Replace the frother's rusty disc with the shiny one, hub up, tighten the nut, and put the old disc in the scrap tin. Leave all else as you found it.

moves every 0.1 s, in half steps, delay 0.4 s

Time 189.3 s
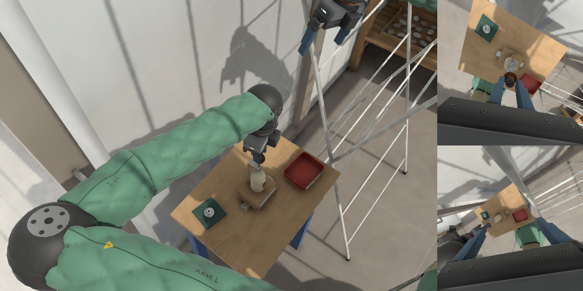C557 R552665425474597497583524551110e674672451 L515718382500600500564500577025e440622289

L501498496500614500500
L501498496500616500500e503496508
L501500496500612500500
L499496498500614500500e503498508
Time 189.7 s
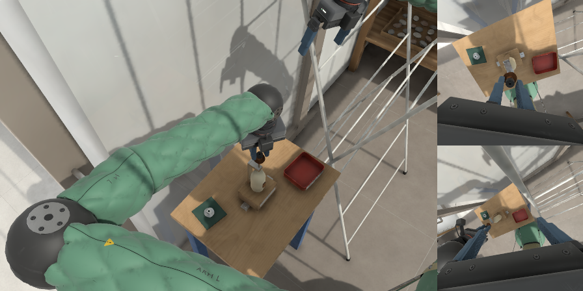C557 R552665425474597497583524551110e674672451 L515718382500600500600500508025e440620290

L499496498500614500500
L499496498500614500500e503498508
L501498497500612500500
L499496498500616500500e503498508
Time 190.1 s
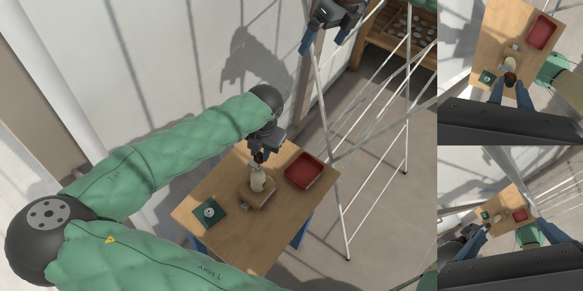C557 R552665425474597497583524551110e674672451 L515718382500600500574500433025e440619290

L501498496499612498500
L501498496499612498500e503500508
L501498496500614500500
L499496498502614499500e502498506
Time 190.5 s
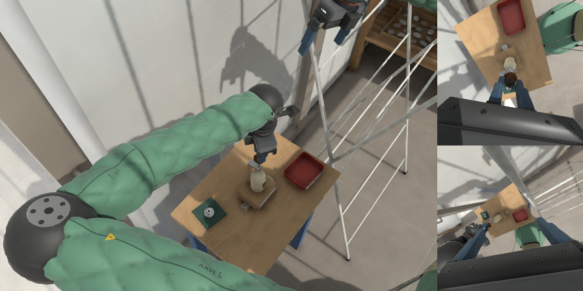C557 R552665425474597497583524551110e674672451 L515718382500600500501500400025e441617290

L499498498500612500500
L499498498500614500500e503500509
L501498497500616500500
L501498496502614499500e501502504
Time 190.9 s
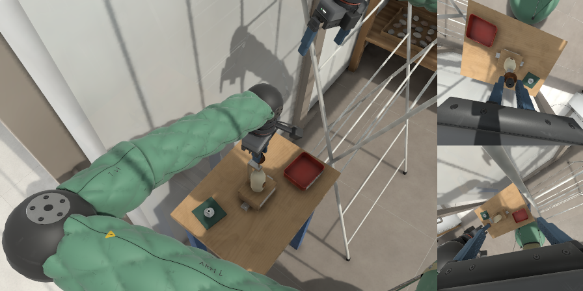C557 R552665425474597497583524551110e674672451 L515718382500600500429500429025e441616291

L501498496502616499500
L499496498500606500475e503502508
L499496498500572500500
L499496498500522500500
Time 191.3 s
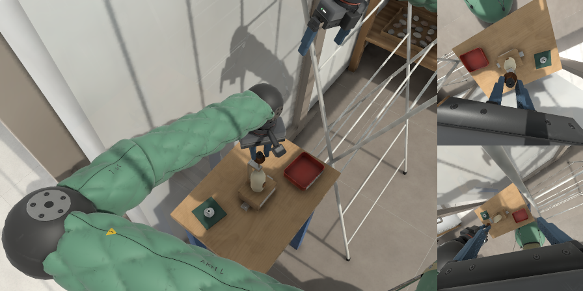C557 R552665426474597497583524551110e674672451 L515718382500600500400500503025e441615291

L501498497500460500500e499508504
L501498497500412500500
L501496497500390500500e499510504
L501496497500382500500
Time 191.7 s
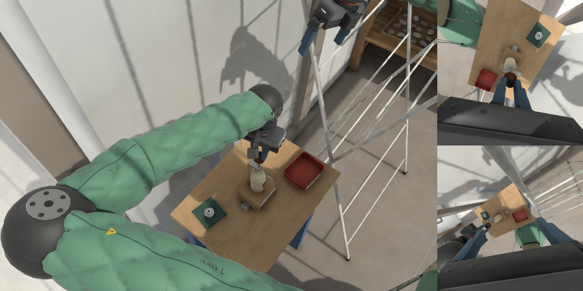C557 R552665425474597497583524551110e674672451 L515718382500600500414500551017e441615291

L501496497500384500500e499508503
L501496497500384500500
L501496497501384502500e503510508
L501496497501382502500
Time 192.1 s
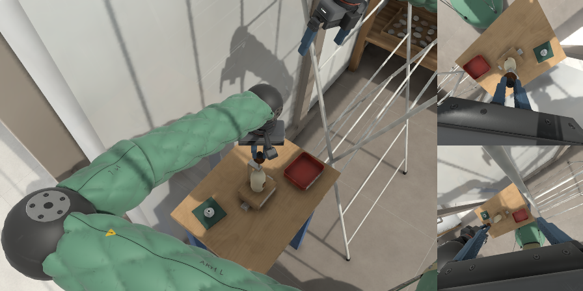C557 R552665425474597497583524551110e674672451 L515718382500600500402500482017e441616291

L501496497500384500500e503510508
L501496497500384500500
L501496497500382500500e499510504
L501496497500384500500
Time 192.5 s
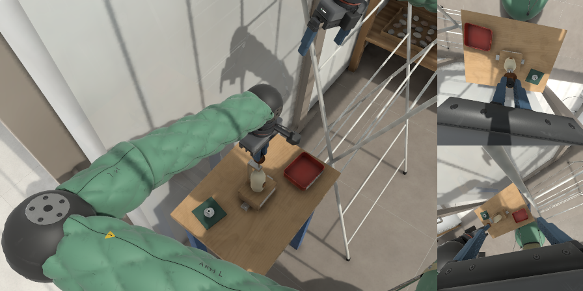C557 R552665425474597497583524551110e674672451 L515718382500600500446500416017e441617290

L501496497500380500500e499512503
L501496496500382500500
L501496496500384500500e502512506
L501496496500384500500
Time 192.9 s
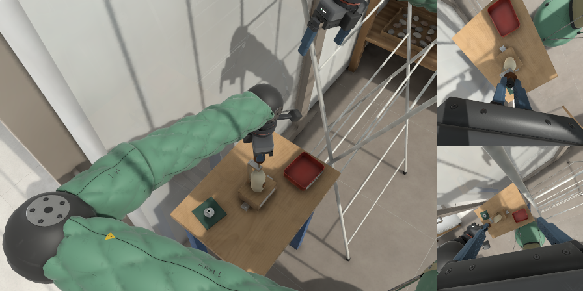C557 R552665425474597497583524551110e674672451 L515718382500600500525500403017e441617290

L501496497500384500500e499512503
L501496496500382500500
L501496496501382502500e503510508
L501496496501382502500
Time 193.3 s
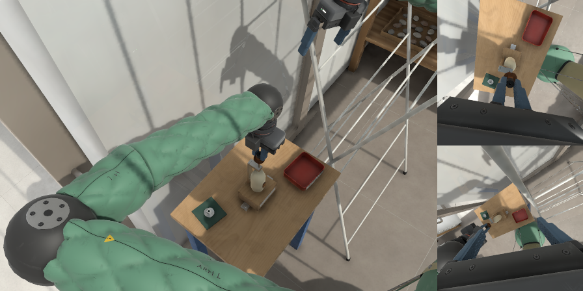C557 R552665426474597497583524551110e674672451 L515718382500600500589500454017e440619290

L501496497500382500500e503512508
L501496496500382500500
L501496496500382500500e503510508
L501496496500382500500
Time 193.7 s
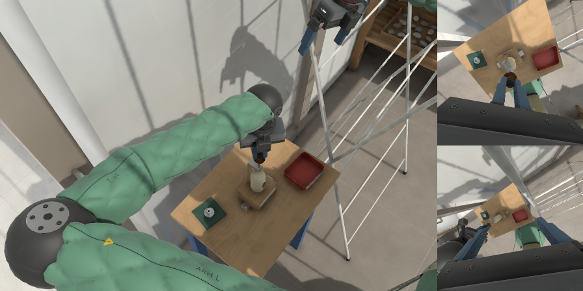C557 R552665425474597497583524551110e674672451 L515718382500600500594500535017e440620289

L501496497500386500500
L501496497500384500500e502518506
L501496497500384500500
L501498497500390500500e499512503
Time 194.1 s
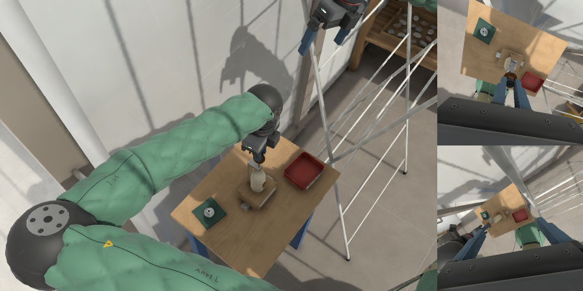C557 R552665425474597497583524551110e674672451 L515718382500600500537500593017e440621289

L501498497500428500500
hold
hold
hold
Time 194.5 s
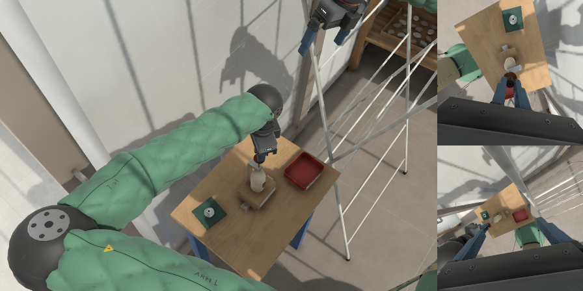C557 R552665425474597497583524551110e674672451 L515718382500600500457500590017e439624288

L501498497500516500510
L501498497500536500508
L501498497500570500500e503500508
L501496496500598500500
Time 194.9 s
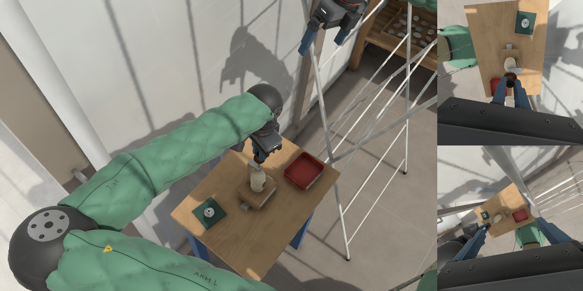C557 R552665425474597497583524551110e674671451 L515718382500600500447500584017e439624288

L501496496500612500500e502496506
L499496496500612500500
L499498498500612500500e503496509
L499498498500616500500
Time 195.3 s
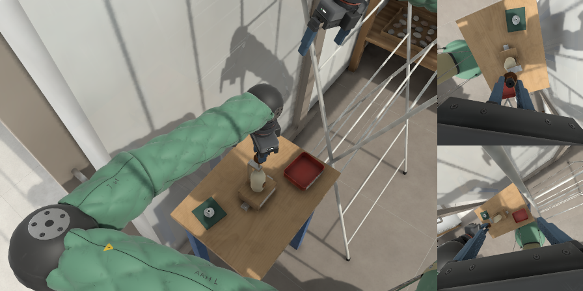C557 R552665425474597497583524551110e674672451 L515718382500600500488500599025e440623289

L501498497500616500500e503496509
L501498496499612498500
L499496498499612498500e503496508
L499498496500612500500
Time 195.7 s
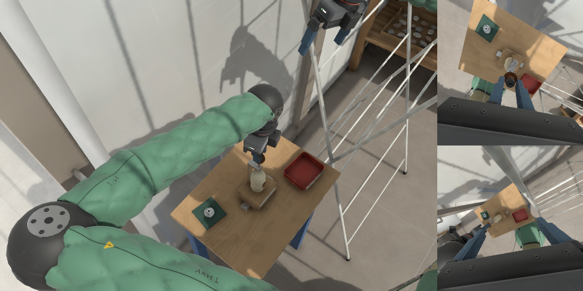C557 R552665425474597497583524551110e674672451 L515718382500600500564500577025e440621289

L501496497500614500500e503498509
L501498496500614500500
L499496498500614500500e503498508
L499498496500614500500
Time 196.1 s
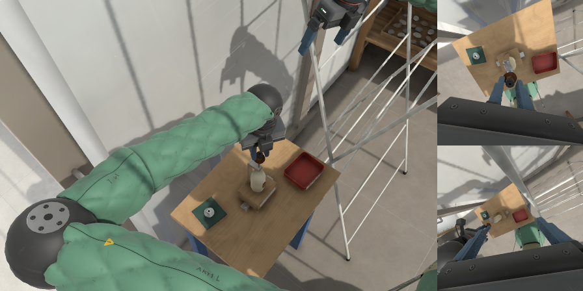C557 R552665425474597497583524551110e674672451 L515718382500600500600500507025e440619290

L501498497500614500500e503498509
L501498496500612500500
L499496498502614499500e502500506
L499496498500614500500
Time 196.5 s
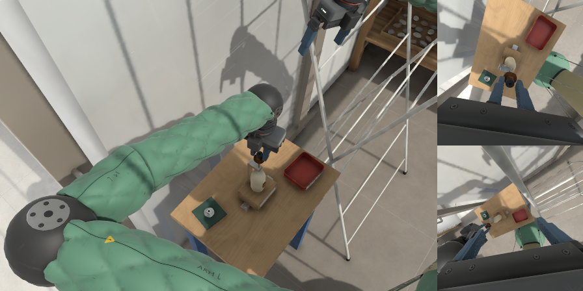C557 R552665425474597497583524551110e674672451 L515718382500600500574500432025e440618290

L499496498500614500500e503498508
L501498496500614500500
L501498496500612500500e502500506
L501498496500612500500
